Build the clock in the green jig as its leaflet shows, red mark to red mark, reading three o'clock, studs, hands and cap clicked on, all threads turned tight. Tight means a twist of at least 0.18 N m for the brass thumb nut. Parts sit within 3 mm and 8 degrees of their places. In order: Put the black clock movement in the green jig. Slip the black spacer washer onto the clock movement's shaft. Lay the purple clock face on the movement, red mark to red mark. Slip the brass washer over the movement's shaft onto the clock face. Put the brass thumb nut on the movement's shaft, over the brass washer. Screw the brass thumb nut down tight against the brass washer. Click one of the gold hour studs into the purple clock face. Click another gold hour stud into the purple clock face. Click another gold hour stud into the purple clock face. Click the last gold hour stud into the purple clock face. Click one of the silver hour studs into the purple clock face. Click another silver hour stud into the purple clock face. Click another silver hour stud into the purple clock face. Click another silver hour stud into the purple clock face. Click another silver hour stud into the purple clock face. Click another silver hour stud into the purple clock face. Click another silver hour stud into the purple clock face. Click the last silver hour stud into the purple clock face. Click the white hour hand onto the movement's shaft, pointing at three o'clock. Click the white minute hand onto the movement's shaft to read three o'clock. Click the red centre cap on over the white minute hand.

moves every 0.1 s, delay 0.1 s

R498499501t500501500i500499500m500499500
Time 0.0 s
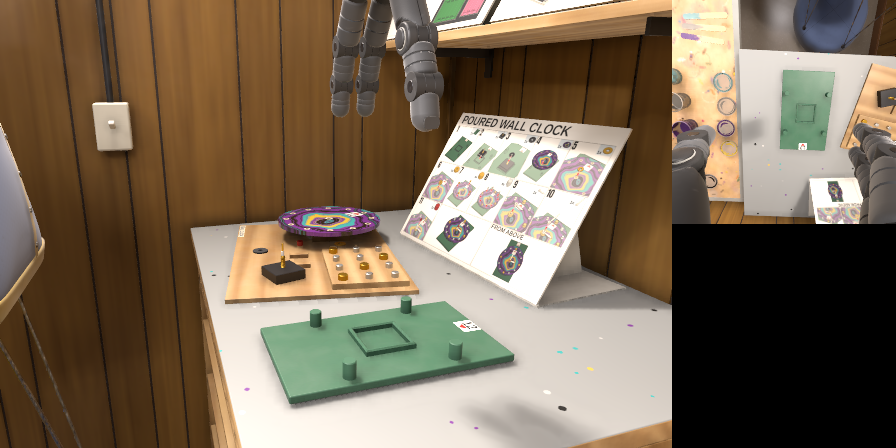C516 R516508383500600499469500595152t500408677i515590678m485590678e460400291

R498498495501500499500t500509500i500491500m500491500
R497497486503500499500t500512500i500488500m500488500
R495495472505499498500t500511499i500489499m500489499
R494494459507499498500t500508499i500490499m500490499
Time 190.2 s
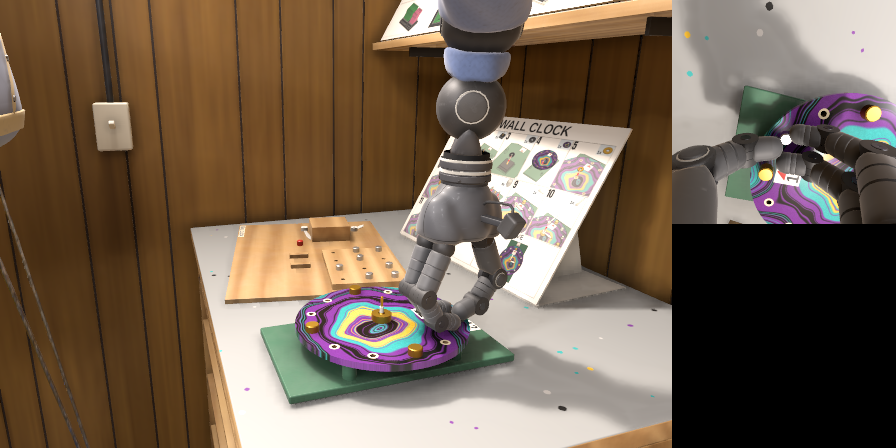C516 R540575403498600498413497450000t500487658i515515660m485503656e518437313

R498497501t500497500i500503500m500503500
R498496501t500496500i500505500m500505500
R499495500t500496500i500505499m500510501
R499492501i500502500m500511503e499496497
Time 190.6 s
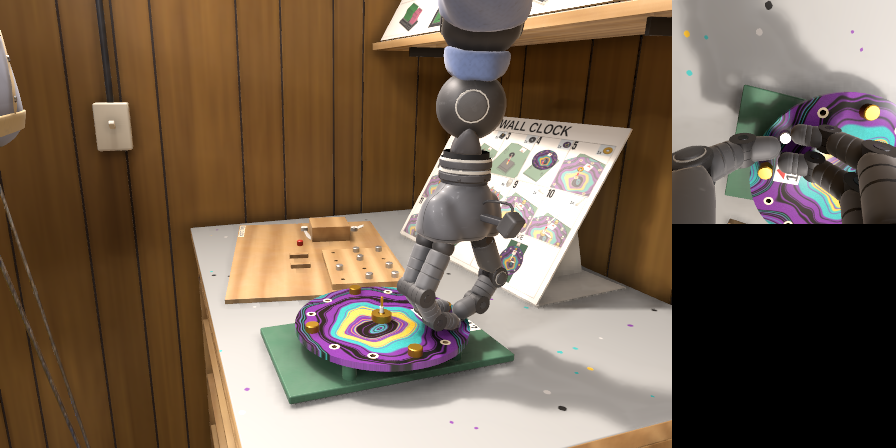C516 R540575403497600498413497450005t500484658i515517660m485505656e518437313

R497488503t500498501i500499500m500509503e499494498
R493485511500500500500i500499500m500506502e502494506
R488485521i500499500m500503501e505494513
R481489534e509498525
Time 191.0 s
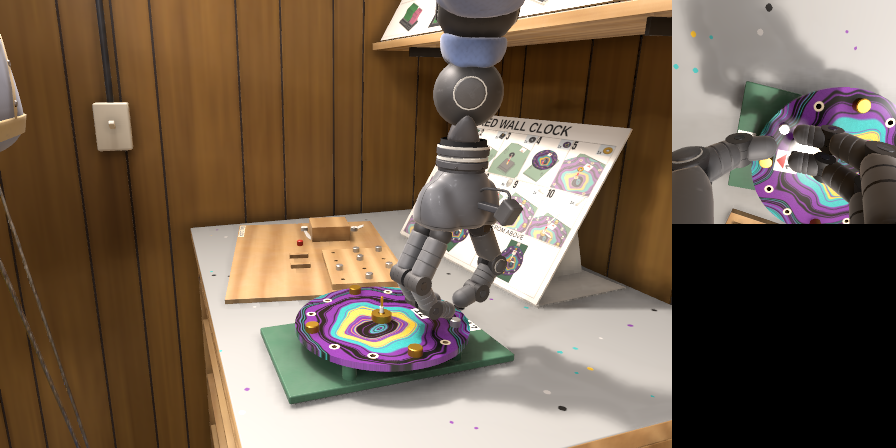C516 R539571405498600499413497450014t500481658i515518660m485516659e518434313

R474492544e511501533
R471493551e513501542
R470497553e513503545
R469499554e511507549
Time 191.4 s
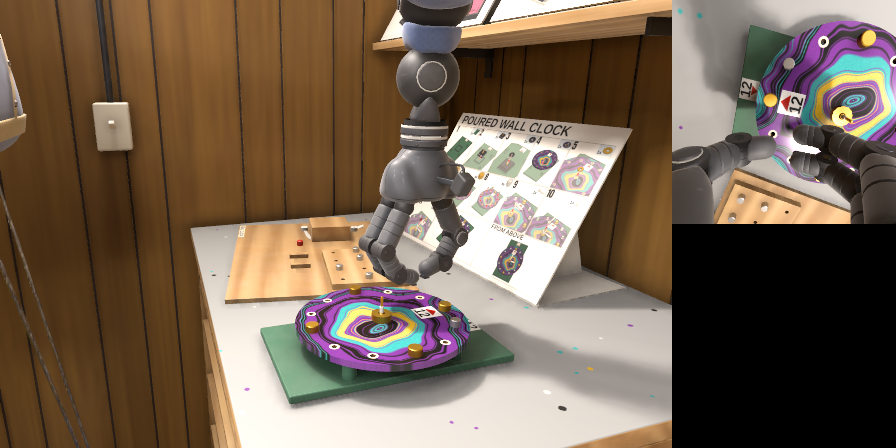C516 R529567423498600498413497450015t500481659i515518660m485517660e523433328

R469503553e509511550
R469504553e508511548
R470505553e506511549
R472511549e503514550
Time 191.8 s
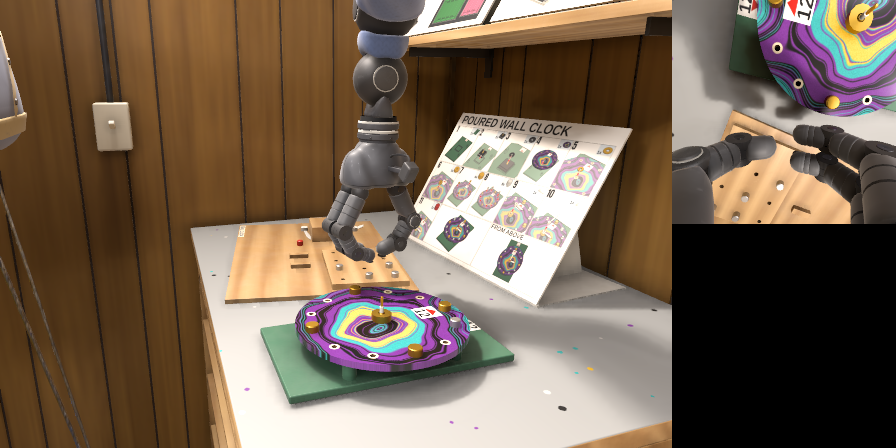C516 R516568446498600498413497450015t500481659i515518660m485517660e527435351

R475513543e501516544
R482513533
R487516521
R492516510
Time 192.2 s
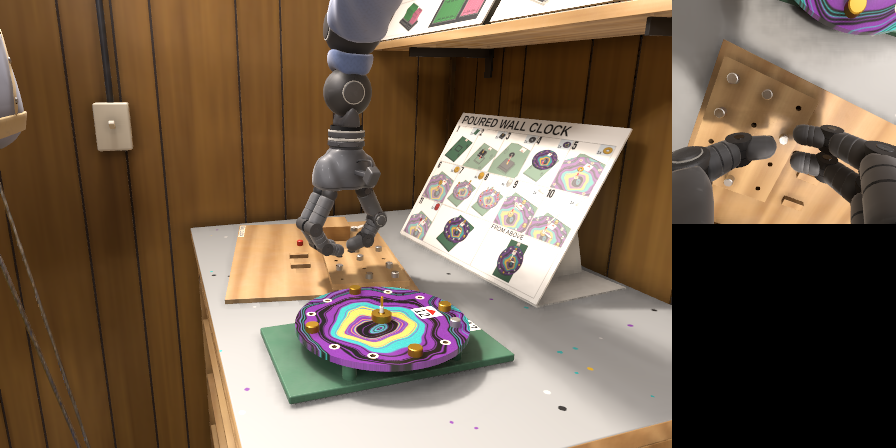C516 R506574465498600498413497450015t500481659i515518660m485518660e528441372

R497512504
R499508501
R499505500
hold
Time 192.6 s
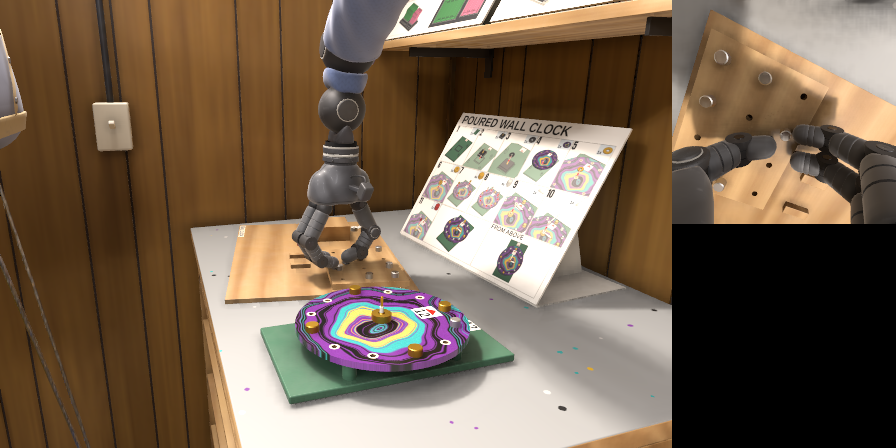C516 R504580468497600498413497450015t500481659i515518660m485518660e528446375

hold
hold
Rt500506500i500495500m500496501
hold
Ri500495500m500495500
